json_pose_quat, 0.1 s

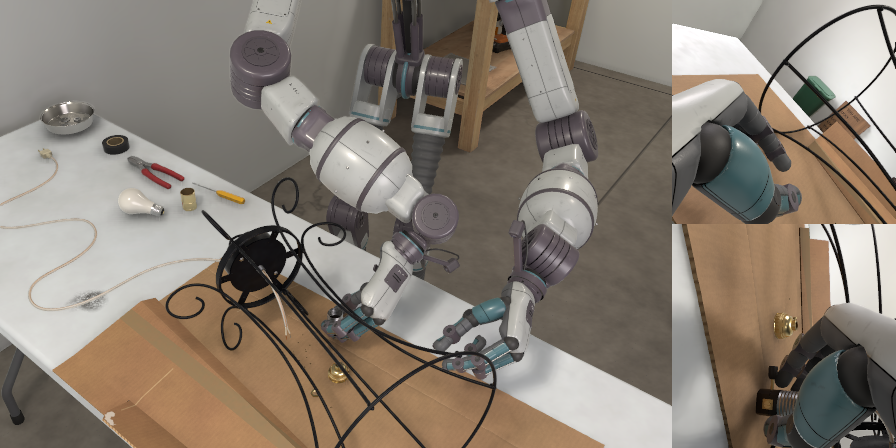R 740 144 778, 13 -72 -69, 99 16 2, 32, tips 22 32 153, 30 85 154, 6 83 154. L 801 360 841, 52 -76 -38, -80 -59 8, 7, tips 22 -39 153, 24 -77 155, 8 -54 93. Camera 1541 467 1667, -73 -30 -61, -38 92 0
{"right": {"position": [0.740, 0.144, 0.778], "rotation": [0.306, 0.597, 0.698, -0.251], "gripper": 0.032, "thumb": [0.022, 0.032, 0.153], "index": [0.030, 0.085, 0.154], "middle": [0.006, 0.083, 0.154]}, "left": {"position": [0.801, 0.360, 0.841], "rotation": [0.279, 0.751, -0.357, 0.480], "gripper": 0.007, "thumb": [0.022, -0.039, 0.153], "index": [0.024, -0.077, 0.155], "middle": [0.008, -0.054, 0.093]}}

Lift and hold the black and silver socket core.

{"right": {"gripper": 0.025, "thumb": [0.022, 0.036, 0.153], "index": [0.030, 0.081, 0.154], "middle": [0.006, 0.078, 0.154]}, "left": {"thumb": [0.022, -0.039, 0.152], "index": [0.024, -0.078, 0.155], "middle": [0.008, -0.055, 0.093]}}
